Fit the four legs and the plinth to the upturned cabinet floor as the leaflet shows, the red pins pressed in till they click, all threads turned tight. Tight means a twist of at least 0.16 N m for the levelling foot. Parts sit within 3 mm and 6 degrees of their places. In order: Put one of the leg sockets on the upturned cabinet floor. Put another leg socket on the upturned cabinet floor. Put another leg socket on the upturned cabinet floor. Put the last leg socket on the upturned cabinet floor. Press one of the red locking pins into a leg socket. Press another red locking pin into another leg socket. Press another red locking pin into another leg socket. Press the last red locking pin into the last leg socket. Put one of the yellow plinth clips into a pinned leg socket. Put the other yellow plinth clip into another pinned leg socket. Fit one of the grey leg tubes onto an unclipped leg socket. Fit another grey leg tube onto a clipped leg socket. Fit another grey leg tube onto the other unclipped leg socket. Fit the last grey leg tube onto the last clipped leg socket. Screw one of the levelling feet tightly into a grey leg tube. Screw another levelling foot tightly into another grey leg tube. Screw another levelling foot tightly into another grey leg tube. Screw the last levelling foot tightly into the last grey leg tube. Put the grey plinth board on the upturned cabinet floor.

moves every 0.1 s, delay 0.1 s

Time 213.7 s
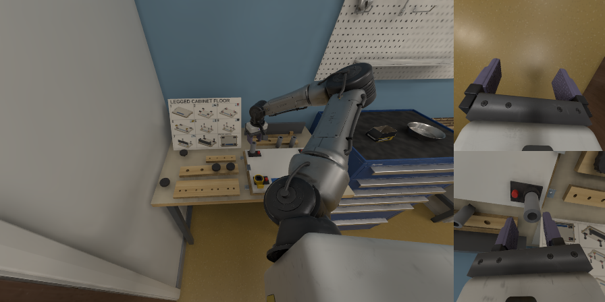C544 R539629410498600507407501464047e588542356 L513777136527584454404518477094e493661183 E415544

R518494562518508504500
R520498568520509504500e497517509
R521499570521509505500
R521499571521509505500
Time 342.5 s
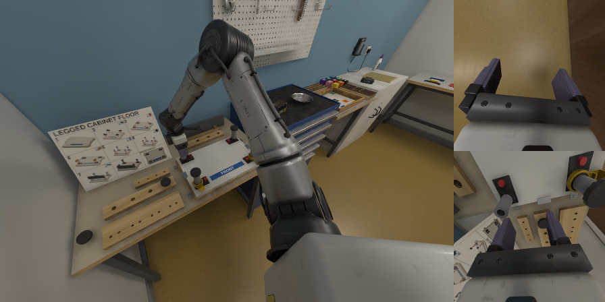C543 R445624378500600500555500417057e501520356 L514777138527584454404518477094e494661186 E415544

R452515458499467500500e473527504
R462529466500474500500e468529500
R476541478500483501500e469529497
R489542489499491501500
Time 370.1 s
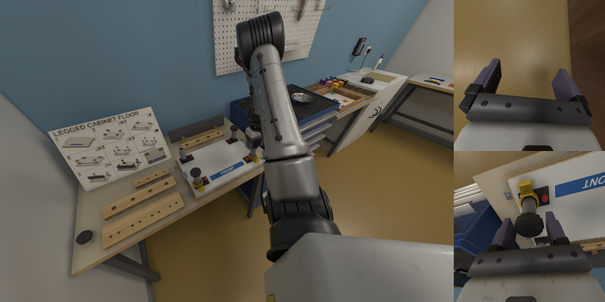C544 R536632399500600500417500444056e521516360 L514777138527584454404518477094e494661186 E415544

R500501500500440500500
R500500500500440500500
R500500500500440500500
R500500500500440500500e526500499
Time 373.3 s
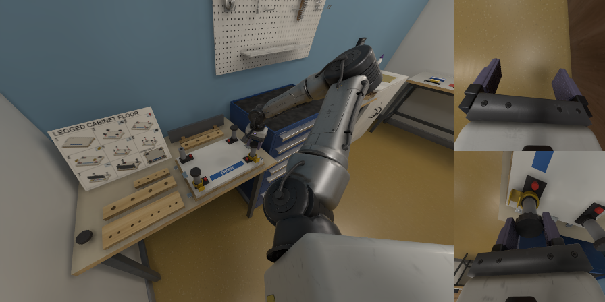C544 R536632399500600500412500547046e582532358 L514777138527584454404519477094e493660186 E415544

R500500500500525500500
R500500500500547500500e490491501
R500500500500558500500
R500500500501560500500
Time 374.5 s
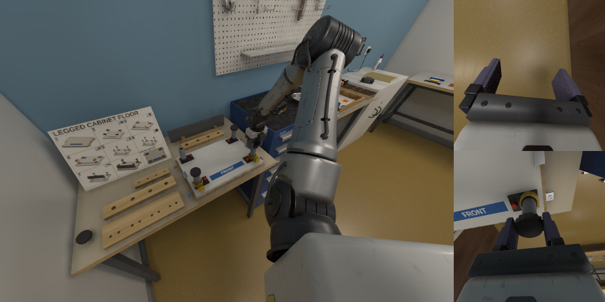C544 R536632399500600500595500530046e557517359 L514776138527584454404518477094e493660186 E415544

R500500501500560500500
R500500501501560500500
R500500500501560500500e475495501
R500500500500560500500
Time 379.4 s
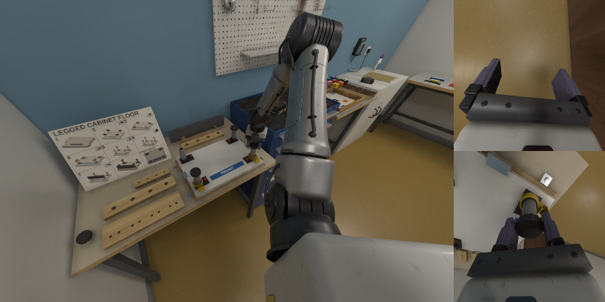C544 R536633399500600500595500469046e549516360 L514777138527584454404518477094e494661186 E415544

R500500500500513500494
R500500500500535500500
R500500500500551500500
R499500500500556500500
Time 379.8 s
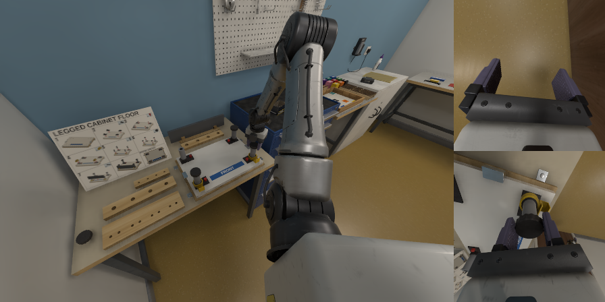C544 R537633399500600500580500439046e546516360 L514777138527584454404518477094e494661186 E415544

R499500500500556500500
R499500500500557500500
R500500500500557500500
R500500500500557500500
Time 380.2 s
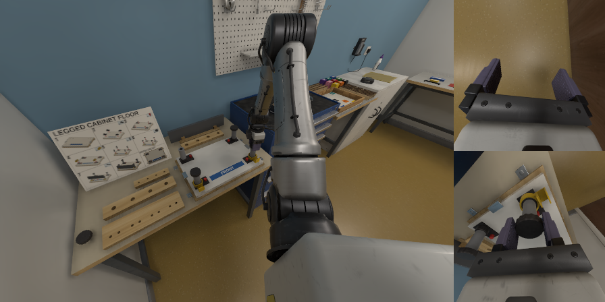C544 R536633399501600500508500400046e536515361 L515777138527584454404519477094e494661186 E415544

R499500500501556500500
R499500501501556500500e480502499
R500500501500556500500
R500500501501557500500
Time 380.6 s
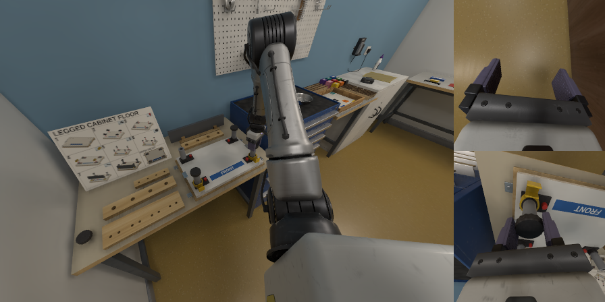C544 R536633399500600500432500427046e526516361 L515777138527584454404519477094e494661186 E415544

R500500501501558500500
R500500501500559500500
R500500500500546500500
R500500499500524500492
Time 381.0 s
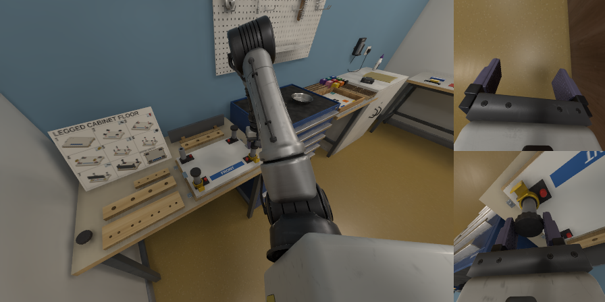C543 R536633399500600500400500498047e515518360 L514777138527584454404519477094e494660186 E415544

hold
R500500500500502500504
hold
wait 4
R500500500500501500511
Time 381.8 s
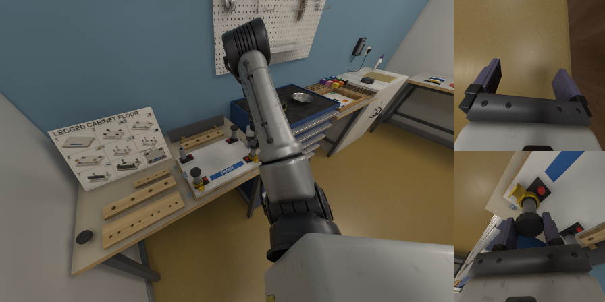C544 R536633399500600500401500510046e512519360 L514777138527584454404518477094e494660186 E415544

hold
hold
hold
R500496500
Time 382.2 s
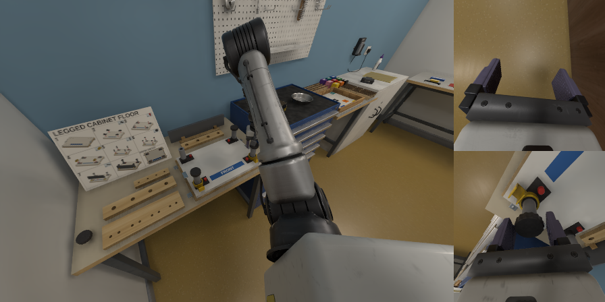C544 R536633399500600500401500511057e512519360 L514777138527584454404518477094e494660186 E415544

R500489500
R495481501501498500500
R486473503501493501500
R470474507502485502500
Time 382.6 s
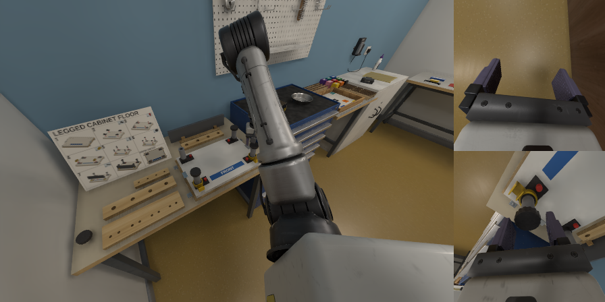C544 R535628399500600501400500509057e511517358 L515777138527584454404519477094e494660186 E415544

R453484511503476503500
R440494514504470503500
R434499515505467504500
R436502514505468504500
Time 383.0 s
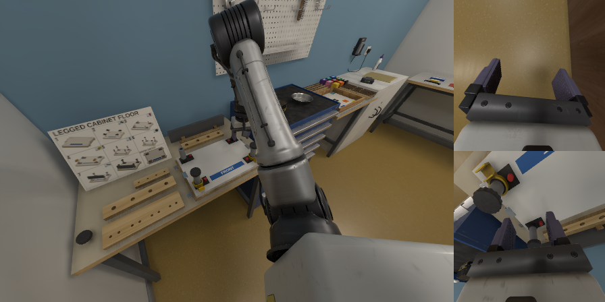C544 R514621404495600504404496472057e506512352 L514777138527584454404519477094e494660186 E415544

R444507512504472503500
R458512509503479503500
R476516505502488502500
R490514503501495501500
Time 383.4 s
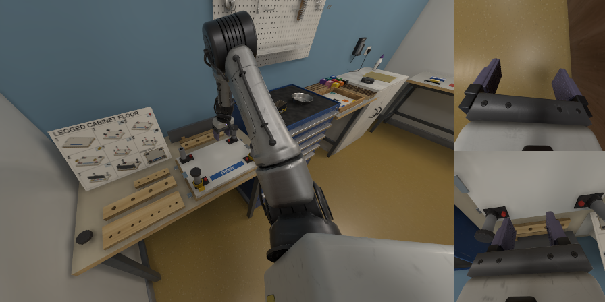C544 R492626409488599507422495438057e502517354 L514777138527584454404518477094e494660186 E415544

hold
hold
hold
B499501503
B498503512
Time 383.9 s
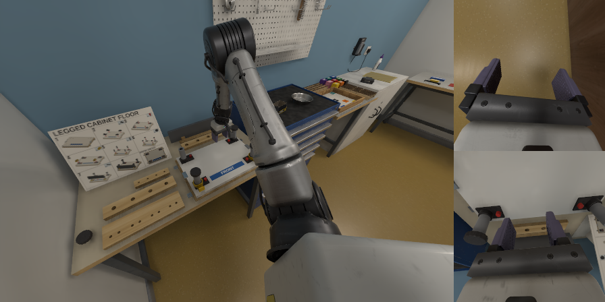C544 R491627409488599507422495437057e502518355 L514777138527584454404518477094e494660186 E415544

B495506525
B493509538
B491513550
B490516559
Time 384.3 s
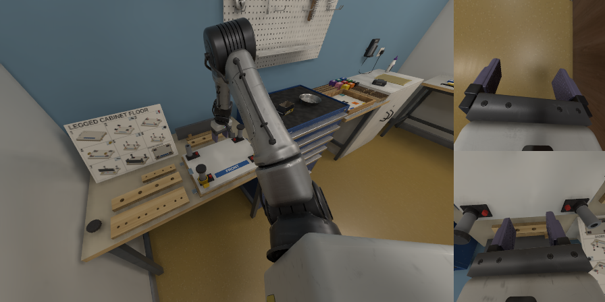C543 R486626407488599507424495436057e498517352 L514776136528584454405518475094e493660183 E415544

B489518567
R500501499 B488520573
B489523577
B491524578
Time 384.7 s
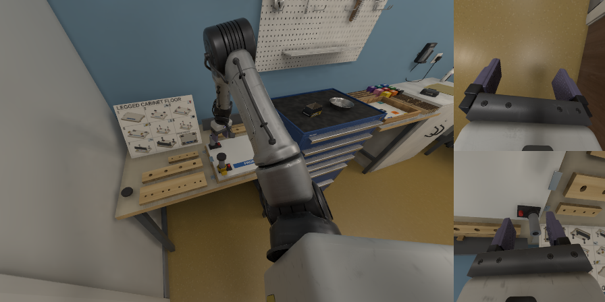C545 R480630401488599506426495433057e490520344 L518779131530584455406518472094e496663175 E415544

B492523577
B493522572
B495520566
B497518558
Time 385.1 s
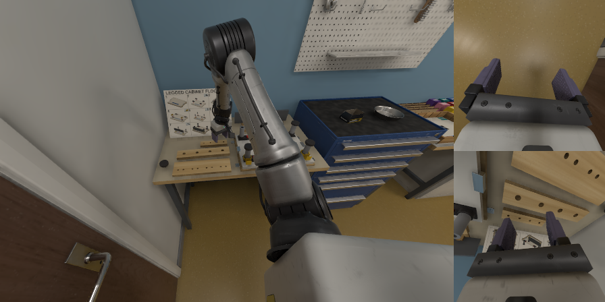C544 R484628401488599507423495436057e495519347 L511777130528584454405518476094e490661178 E415544

B499515548
B500511536
B500507523
B499503510
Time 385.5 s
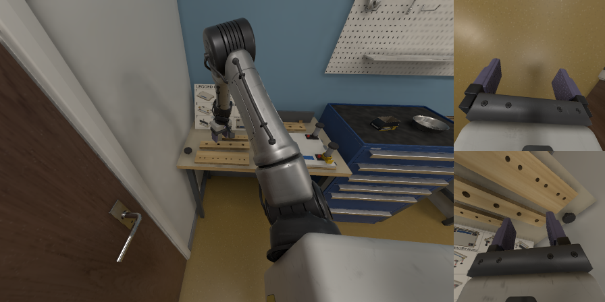C544 R488630403488599506424495435057e500521349 L519779132528584455405518475094e498663179 E415544

hold
hold
hold
hold
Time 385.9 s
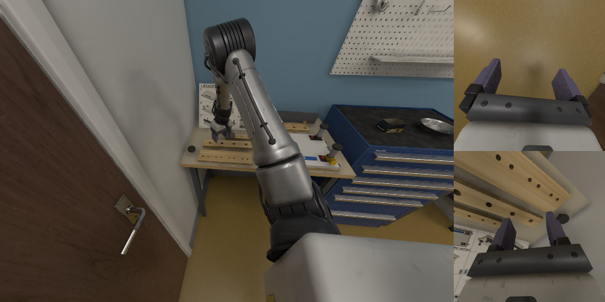C544 R492628407488599507421495438057e501519352 L511777136527584454404518479094e491661183 E415544

hold
hold
hold
hold
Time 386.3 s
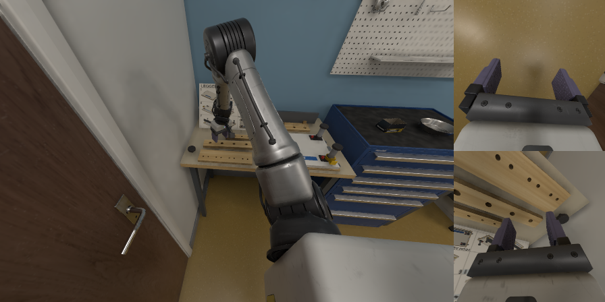C544 R492629406488599507421495438057e501519352 L511777135527584453404519478094e491661183 E415544

hold
hold
R492503502501496500500
R482507504501491501500
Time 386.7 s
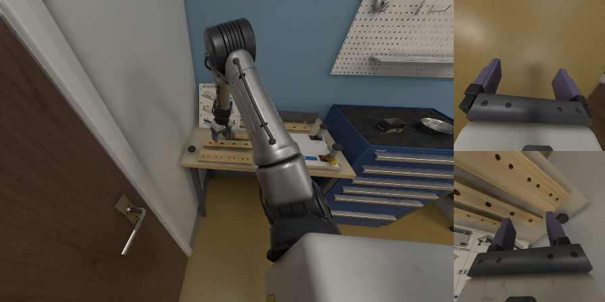C544 R491629406488599507422495438057e502519352 L511777135527584453404519478094e491661183 E415544

R466513507502483502500
R452517509504475503500
R443521511504471504500
R440522512504470504500
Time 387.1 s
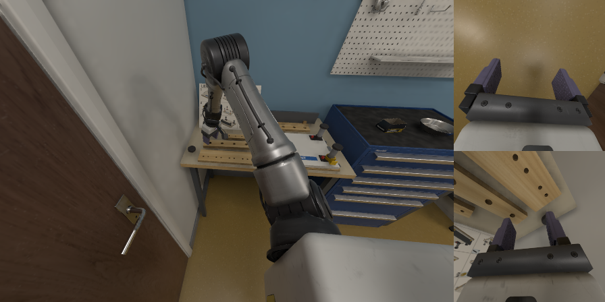C544 R475635410483598507443496418057e499525355 L511777135527584453404519478094e491661183 E415544

R441521512505470504500
R446519511505472504500
R460515508503479503500
R474510505502487502500
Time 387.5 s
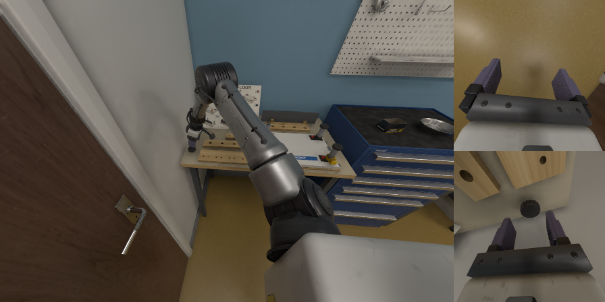C544 R450644415476597503483499401057e492544361 L511777135527584453404518478094e491661183 E415544

R488504502501493501500
R496501501
hold
hold
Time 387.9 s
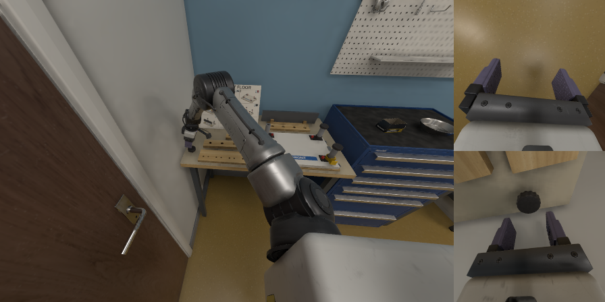C544 R447645416475597503490500401057e491547362 L511777135527584453404518478094e491661183 E415544

R500505500500500501503
R499510500
R499516499
R499520499
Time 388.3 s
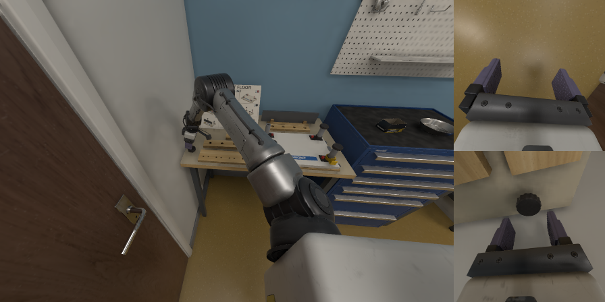C544 R447649416474597502490500401060e490550363 L511777135527584453404519478094e491661183 E415544

R499520500
R500517500
R500512500
R500508500
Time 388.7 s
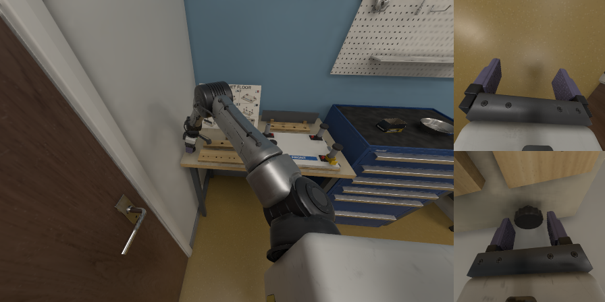C544 R447656416474597502490500401060e490555364 L511777135527584453404518478094e491661183 E415544

R500505500
R500502500
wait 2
R500500500500500500482
hold
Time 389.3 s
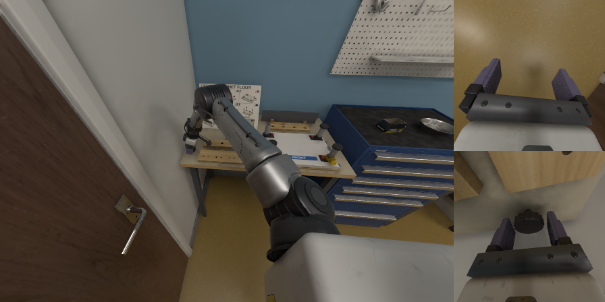C544 R446658416474596503490500401060e490556364 L511777135527584453404518478094e491661183 E415544

hold
hold
hold
hold
hold
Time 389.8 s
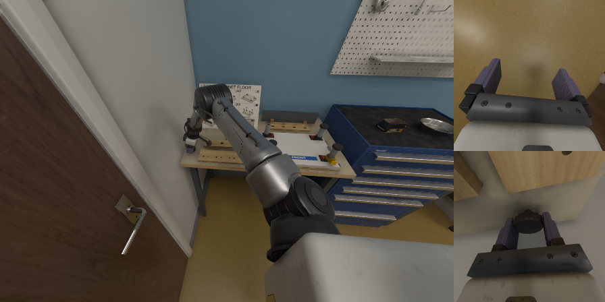C544 R446658416474596503490500401046e490557364 L511777135527584453404518478094e491661183 E415544

hold
R500496500500500500494
R500489500
R505479501500496500500
R515470503500489500500
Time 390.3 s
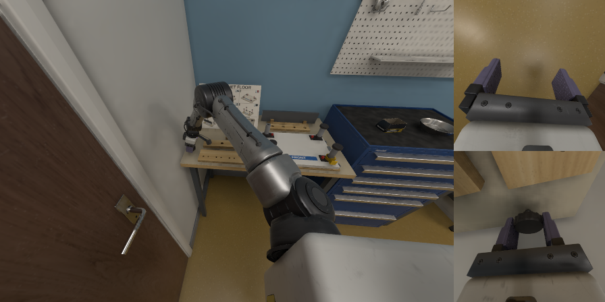C544 R447655416474596502490500400046e490555364 L511777135527584453404518478094e491661183 E415544

R530470507500479500500
R547477510500468500500
R557485512500460499500
R561488512500457499500
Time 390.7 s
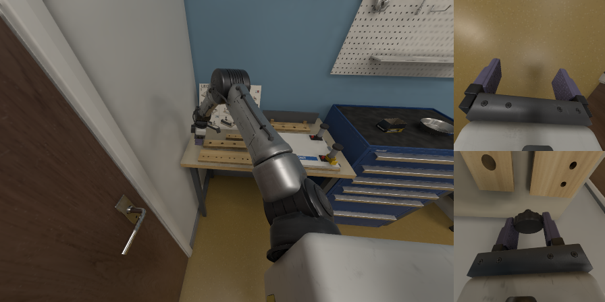C544 R465643419475596491534500406046e508546369 L511777135527584453404518479094e491661183 E415544

R561488513500456500500
R562488513499455500500
R563488514500455499500e529503506
R564488515500456499500e524502503
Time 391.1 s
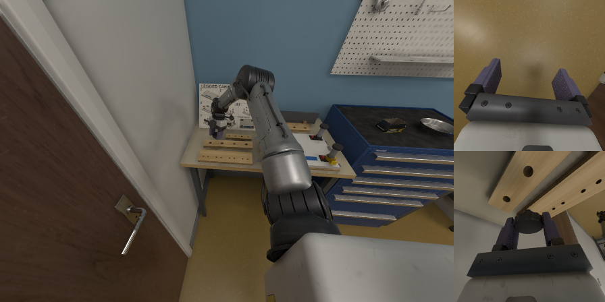C544 R491638424486596478585500447046e525547373 L511777135527584453404518478094e491661183 E415544

R563488515500456500500e521501502
R563488515500455500500e521501501
R563487516501455499500
R563487516501456499500
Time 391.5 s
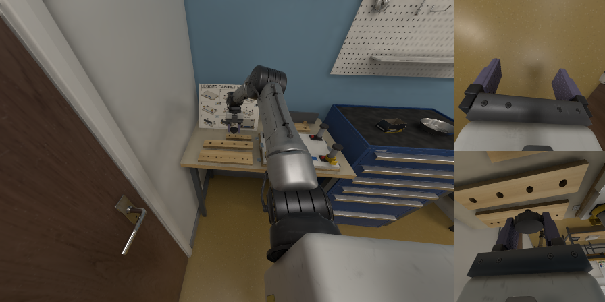C544 R515633429500596474600501501046e532547373 L511778135527584453404518478094e491661183 E415544

R563487516500456500500
R563487517500455500500
R563487517501455499500
R563487518501455499500
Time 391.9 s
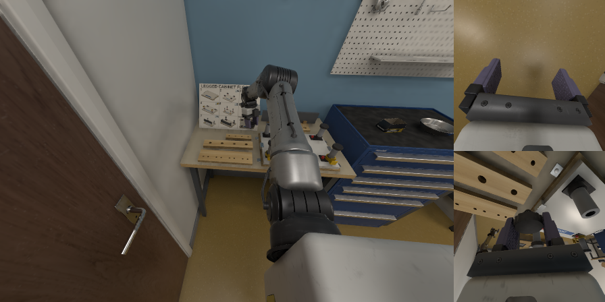C544 R542628436515597479579501561046e540546373 L511777135527584453404518478094e491661183 E415544

R561487517500457500500
R559487517500458500500
R549489514501465499500
R534493510501475499500
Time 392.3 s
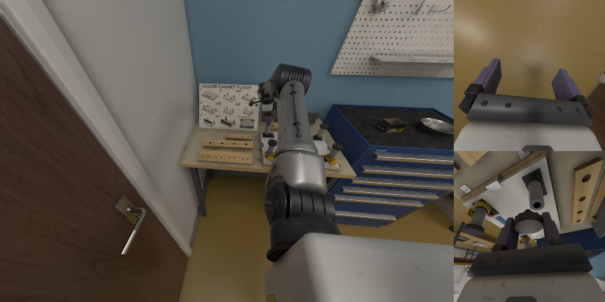C544 R570623443525597494523500597046e552545371 L511777135527584453404519478094e491661183 E415544

R518496506500486500500
R507498503500494500500
hold
hold
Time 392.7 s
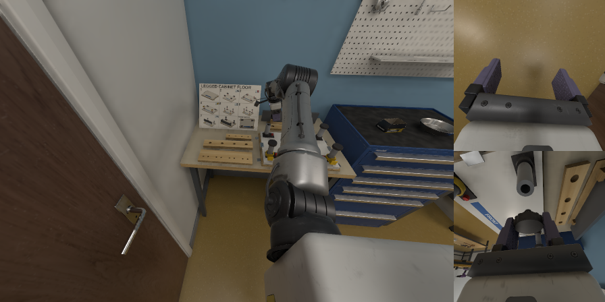C544 R574622444526596497510500599046e554545371 L511777135527584453404518478094e491661183 E415544

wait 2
R497502500
R493504501
R489507501
R486508502500500501500
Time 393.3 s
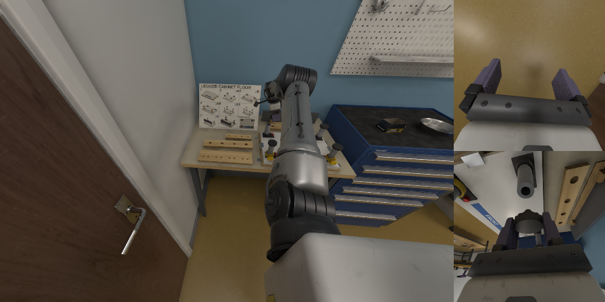C544 R573623445526596497511500599046e553546371 L511777135527584453404518478094e491661183 E415544

R487510502
R491509501
R495507501
R498505501
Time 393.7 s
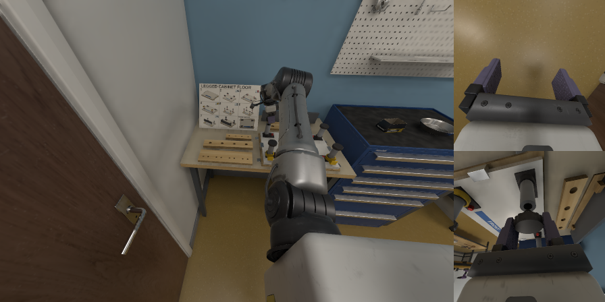C544 R568626445525597497511500599046e552548372 L511777135527584453404518478094e491661183 E415544

R500503500
hold
hold
hold
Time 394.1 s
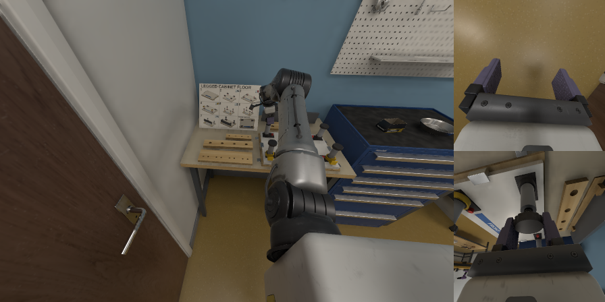C544 R568628445525597497511500599046e551549372 L511777135527584453404518478094e491661183 E415544

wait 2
R501501501
R501504501500500499500
R500505500
R499505500
R500505500
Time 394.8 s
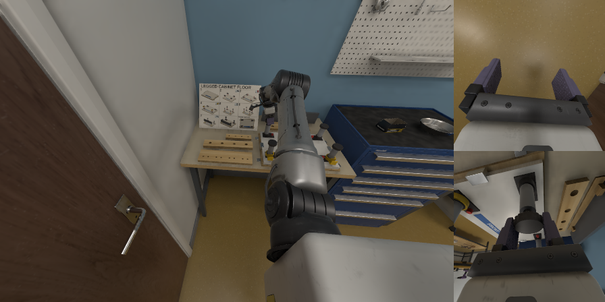C544 R568629445526597497511500599046e551550373 L511777135527584453404518478094e491661183 E415544

R500506500
R500500500
hold
hold
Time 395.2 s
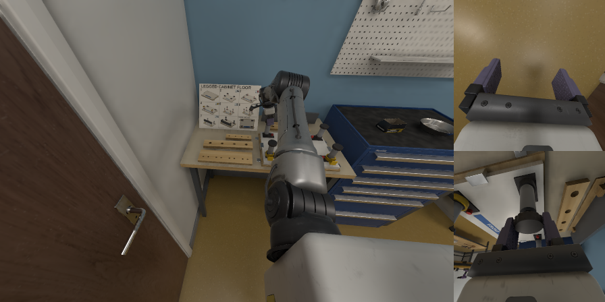C544 R568630445526597497511500599046e551550373 L511777135527584454404519479094e491661183 E415544

hold
hold
hold
R500500500500500500510
hold
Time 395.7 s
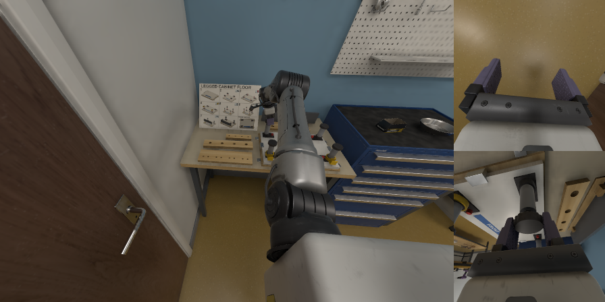C544 R568629445526596497511500599046e551550373 L511777135527584453404518478094e491661183 E415544

hold
hold
R499500500500500501500
R499500500500500503500
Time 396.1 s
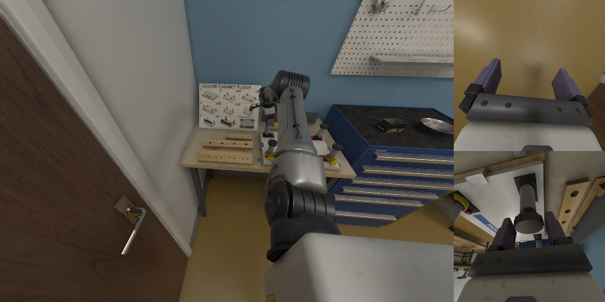C544 R568629445526596497511500599056e551550373 L511777135527584453404518478094e491661183 E415544

R499500500500500505500
R499500500501500509500
R498500500501500512500
R497500500501500514500
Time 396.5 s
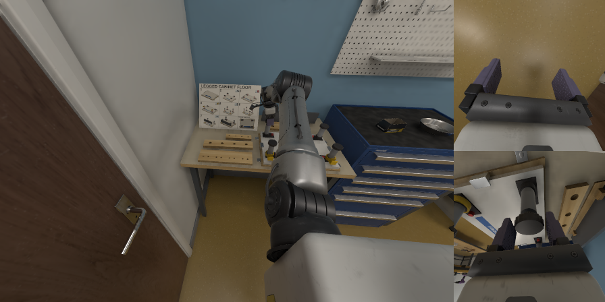C544 R567630445518598498511500599056e553550372 L511777135527584453404518478094e491661183 E415544

R497501500501500512500
R498500500501500509500
R498500500500500505500
R499500500500500502500
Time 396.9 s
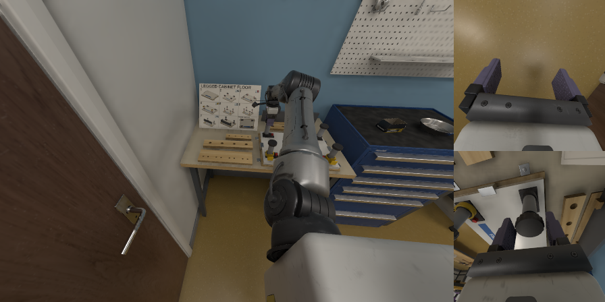C544 R566630445501600500510500599056e559551371 L511777135527584453404518478094e491661183 E415544

R500500500
hold
hold
R500500500500500500486
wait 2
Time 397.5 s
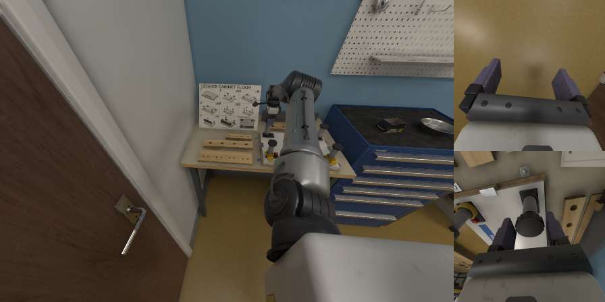C544 R566630445500600500510500599056e560551371 L511777135527584453404518478094e491661183 E415544

hold
hold
hold
R500500500500509500500
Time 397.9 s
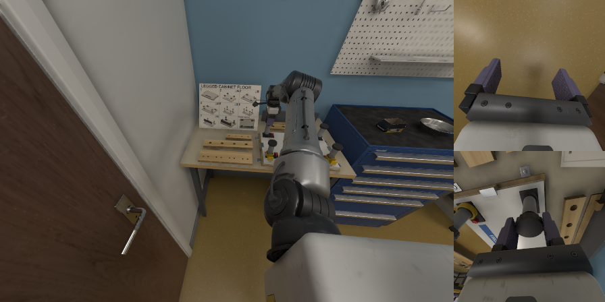C544 R566630445500600500510500599046e560551371 L511777135527584453404518478094e491661183 E415544

R500500500500530500494
R500500500500549500500
R500500500500556500500
R499500500500557500500
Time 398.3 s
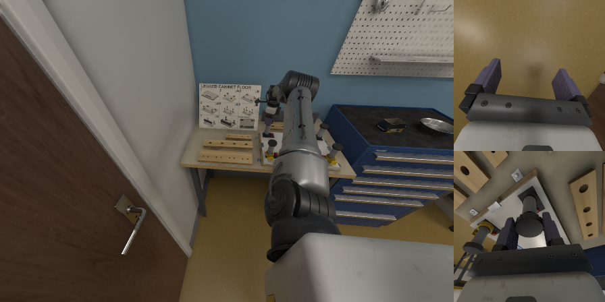C544 R566630446499600500557500582046e558550371 L511777135527584453404518478094e491661183 E415544

R500500500499557500500
R500500500499557500500
R500500500499557500500
R500501500500557499500
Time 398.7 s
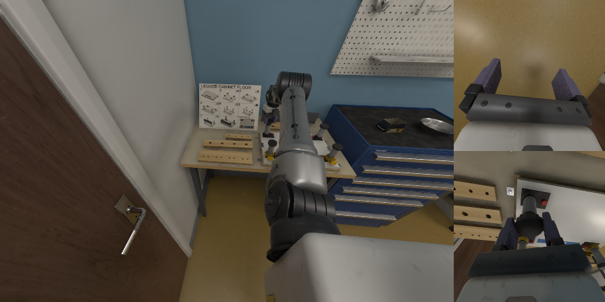C544 R566630446499600500599501513046e553550372 L511777135527584453404518478094e491661183 E415544

R499501500500557499500
R500500499499557500500
R500500499499557500500
R500501500500557500500
